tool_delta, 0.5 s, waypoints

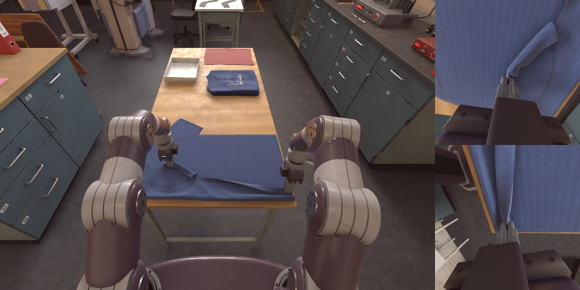R 292 740 419, -1 97 -26, 0 26 97, 5. L -213 732 548, 0 100 1, -1 1 -100, 5. Base. Head 0 48. Camera 1571, 0 75 67, 100 0 0

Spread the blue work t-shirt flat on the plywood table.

R500501502500500500502 L500499506500500499502 B500500500
